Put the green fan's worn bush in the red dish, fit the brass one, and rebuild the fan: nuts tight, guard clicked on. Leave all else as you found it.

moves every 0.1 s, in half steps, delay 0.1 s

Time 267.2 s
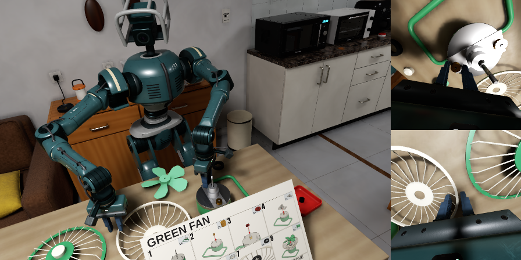C531 R418673389500600499400500491022e362609438 L496667430500600500474500403029e517595499

L500500500500394500500
L500500500500402500472
L500500500500440500500
L502500501500488500500
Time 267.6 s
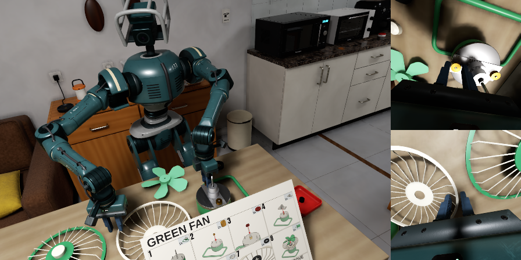C531 R418673389500600499400500491022e362609438 L495667430500600500545500411023e517594499

L500500500500544500500
L500500500500584500500
L500500500500602500500
L500500500500606500500
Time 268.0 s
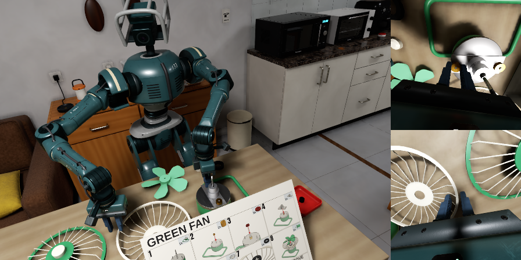C531 R418673389500600499400500491022e362609438 L495667430500600500508500400022e517594499

L500500500500606500500
L500500500500606500500
L500500500500604500500
L500500500500604500500
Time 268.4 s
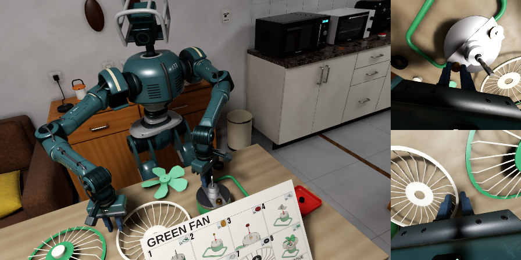C531 R418673389500600499400500491022e362609438 L496668430500600500435500424022e517596500

L500500500500606500500
L500500500500606500500
L500500500500606500500
L500500500500606500500
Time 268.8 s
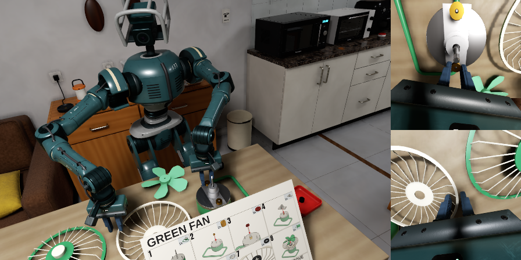C531 R418673389500600499400500491022e362609438 L496668430500600500400500493022e518597500

L500500500500606500500
L500500500500604500500
L500500500500604500500
L500500500500606500500
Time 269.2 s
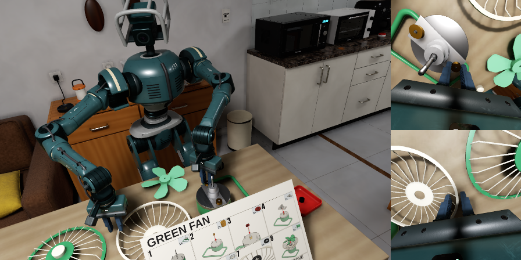C531 R418673389500600499400500491022e362609438 L496668430500600500424500565022e519598500

L500500500500606500500
L500500500500606500500
L500500500500606500500
L500500500500606500500
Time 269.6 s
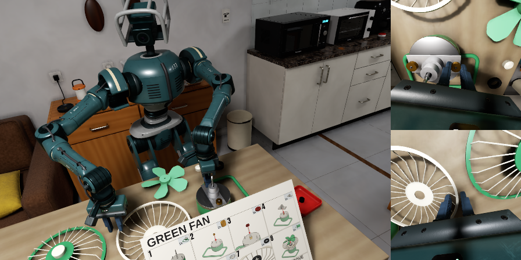C531 R418673389500600499400500491022e362609438 L496668430500600500494500600022e519599500

L500500500500606500500
L500500500500606500500
L499500502500604500500
L499500502500604500500
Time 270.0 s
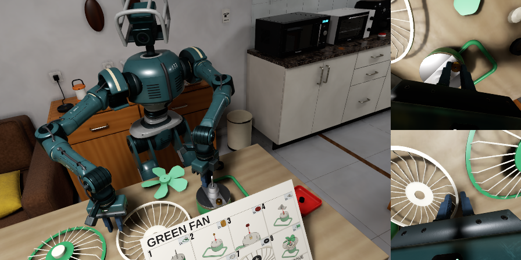C531 R418673389500600499400500491022e362609438 L496668430500600500573500568022e519600500

L499500502500606500500
L499500502500600500500
L499500502500562500500
L499500502500522500500
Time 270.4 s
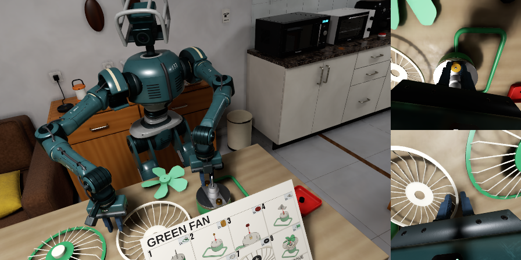C531 R418673389500600499400500491022e362609438 L496668430500600500599500512022e519600500

hold
hold
L499500502500454500510e500492500
L499500502500408500507
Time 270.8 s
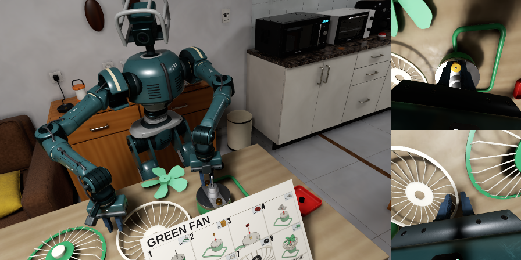C531 R418673389500600499400500491022e362609438 L496668430500600500599500511022e519601500

L500500500500388500500
L501500498500388500500
L500500500500388500500
L500500500500388500500
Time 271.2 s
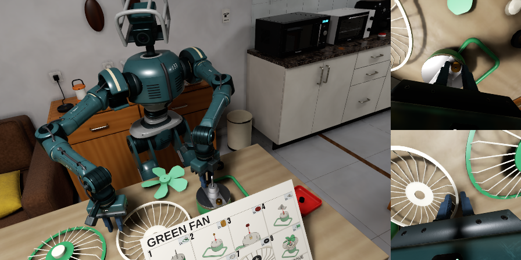C531 R418673389500600499400500491022e362609438 L496668430500600500560500580029e519599500

L500500500500390500500
L500500500500390500500
L500500500500388500500
L500500500500388500500
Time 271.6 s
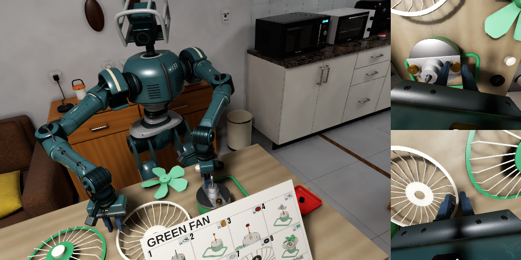C531 R418673389500600499400500491022e362609438 L496668430500600500481500598029e518599500

L500500500500390500500
L500500500498390499500e498486499
L500498500498390499500
L500498500500388500500
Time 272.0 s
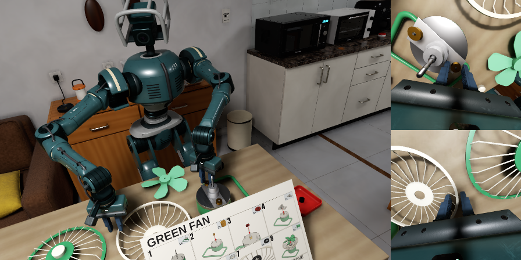C531 R418673389500600499400500491022e362609438 L496667430501600500410501544029e518597500

L500500500499388502500
L500500500500390500500
L500500500500390500500
L500500500500388500500
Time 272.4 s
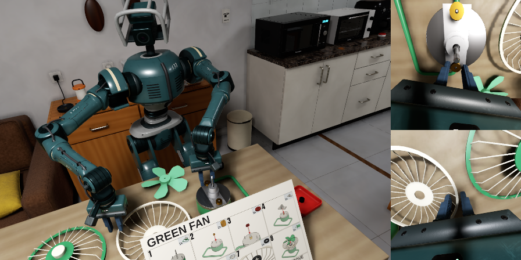C531 R418673389500600499400500491022e362609438 L496668430500600500404500473029e518596500

L500500500500388500500
L500500500500390500500
L500500500500390500500
L500500500500388500500
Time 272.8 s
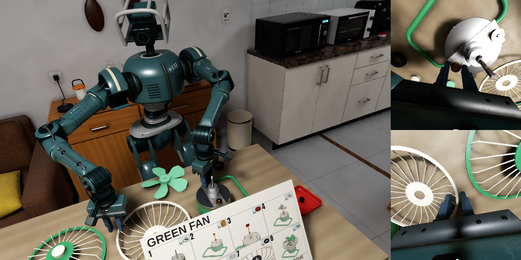C531 R418673389500600499400500491022e362609438 L496668430500600500455500411029e517595500

L500500500500388500500
L500500500500390500500
L500500500500390500500
L500500500500396500472
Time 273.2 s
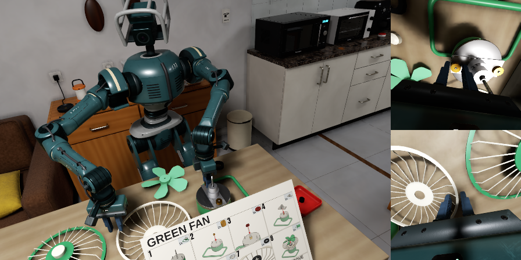C531 R418673389500600499400500491022e362609438 L496668430500600500536500407029e517594499

L500500500500436500500
L500500500500488500500
L500500500500546500500
L500500500500588500500
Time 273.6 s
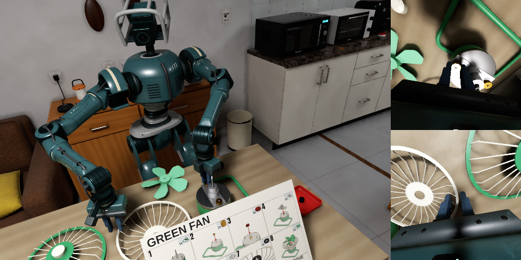C531 R418673389500600499400500491022e362609438 L496668430500600500563500423021e516593499

L500500500500608500500
L500500500500610500500
L500500500500610500500
L500500500500610500500
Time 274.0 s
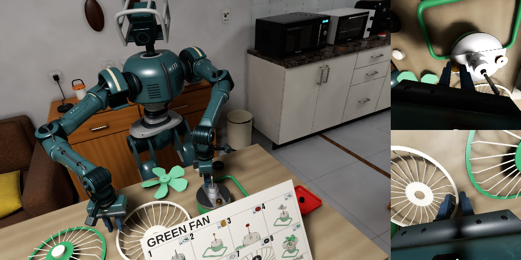C531 R418673389500600499400500491022e362609438 L496668430500600500490500400020e517595500

L500500500500612500500
L500500500500612500500
L500500500500610500500
L500500500500610500500
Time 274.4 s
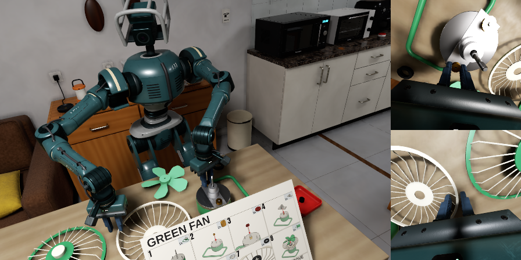C531 R418673389500600499400500491022e362609438 L496668430500600500420500440020e518596500

L500500500500610500500
L500500500500610500500
L500500500500612500500
L500500500500612500500
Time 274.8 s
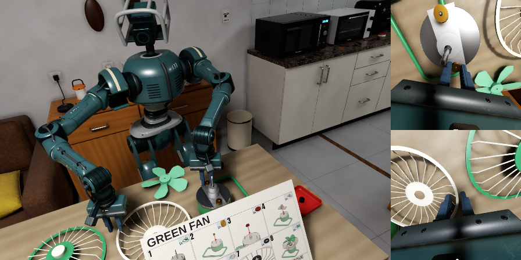C531 R418673389500600499400500491022e362609438 L496668430500600500402500518020e518597500

L500500500500610500500
L500500500500610500500
L500500500500610500500
L500500500500612500500
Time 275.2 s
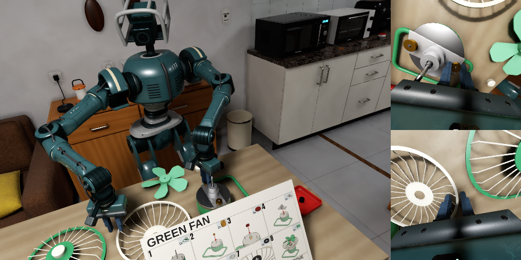C531 R418673389500600499400500491022e362609438 L496668430500600500447500585020e519599500

L500500500500612500500
L500500500500610500500
L500500500500610500500
L500500500500610500500
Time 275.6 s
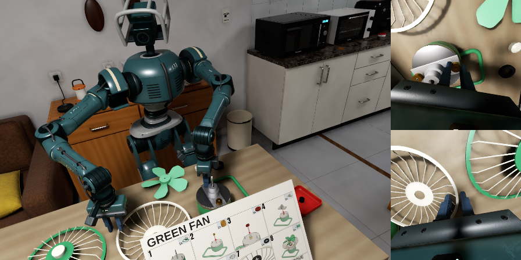C531 R418673389500600499400500491022e362609438 L496668430500600500527500596020e519600500

L500500500500612500500
L500500500500612500500
L500500500500610500500
L500500500500602500500
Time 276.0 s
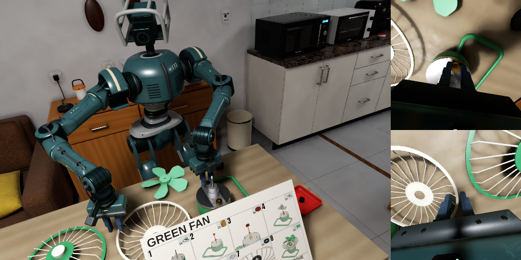C531 R418673389500600499400500491022e362609438 L496668430500600500589500545020e519600500

L500500500500566500500
hold
hold
hold
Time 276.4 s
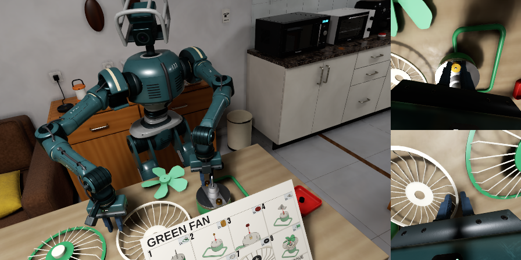C531 R418673389500600499400500491022e362609438 L496668430500600500600500508020e519601500

L500500500500454500510e498490499
L500500500500408500508
L500500500500392500500
L500500500500390500500
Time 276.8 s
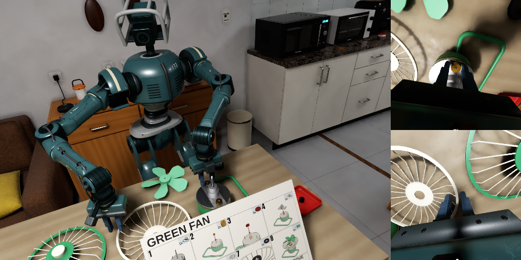C531 R418673389500600499400500491022e362609438 L496668430500600500587500549028e518599500

L500500500500390500500
L500500500498390499500
L500500500498390499500
L500500500500390500500
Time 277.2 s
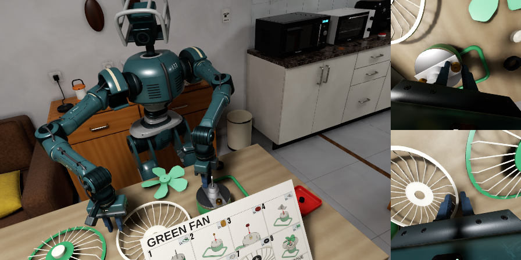C531 R418673389500600499400500491022e362609438 L496668430501600500514500599028e518599500

L500500500499388502500
L500500500500388500500
L502500501500390500500
L500500500500390500500
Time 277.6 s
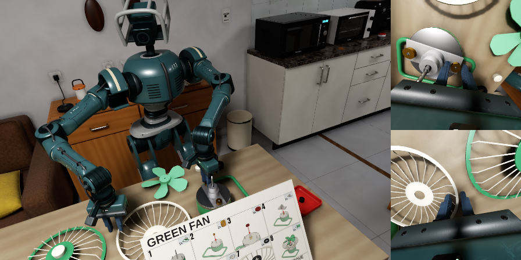C531 R418673389500600499400500491022e362609438 L496668430500600500444500583028e518598500

L500500500500390500500
L500498500500390500500
L500498500500390500500
L500500500500390500500
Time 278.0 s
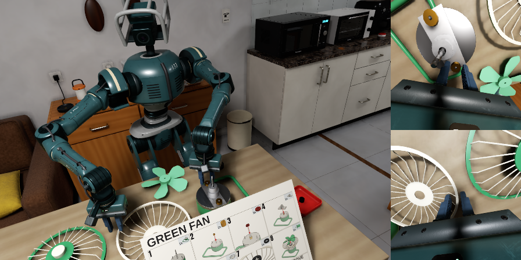C531 R418673389500600499400500491022e362609438 L496668430500600500401500515028e518598500

L500502500500390500500e498490499
L500500500500390500500
L498500499500390500500
L500500500500390500500
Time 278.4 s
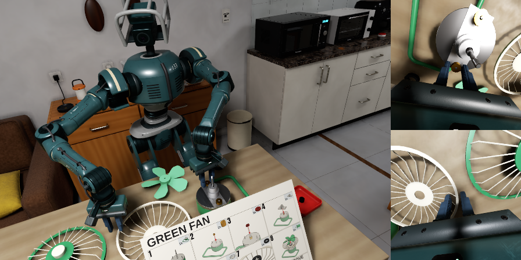C531 R418673389500600499400500491022e362609438 L496668430500600500428500430028e518596500

L500500500500390500500
L500500500500390500500
L500500500500390500500
L500500500500390500500
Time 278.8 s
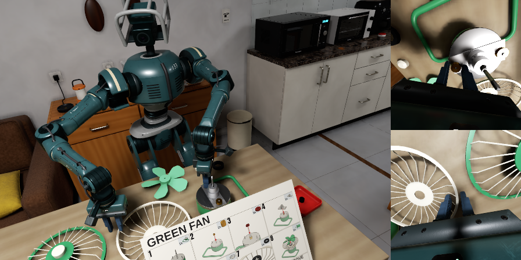C531 R418673389500600499400500491022e362609438 L496668430500600500492500400028e517595500

L500500500500390500500
L500500500500396500472
L500500500500436500500
L500500500500488500500
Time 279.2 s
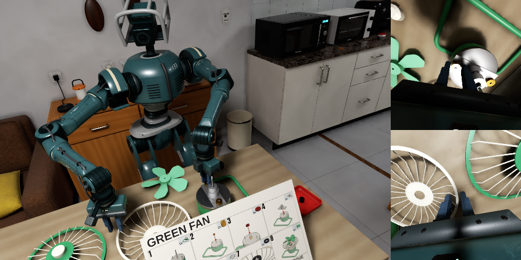C531 R418673389500600499400500491022e362609438 L496668430500600500563500423023e517594499

L500500500500544500500
L500500500500588500500
L500500500500608500500
L500500500500610500500
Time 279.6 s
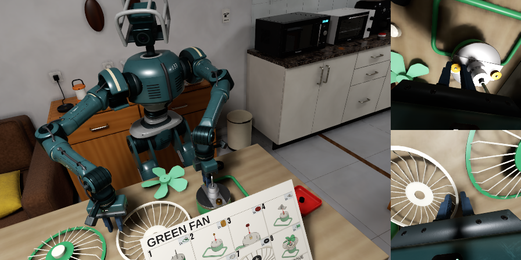C531 R418673389500600499400500491022e362609438 L496668430500600500517500402022e517595500

L500500500500610500500
L500500500500610500500
L500500500500610500500
L500500500500610500500
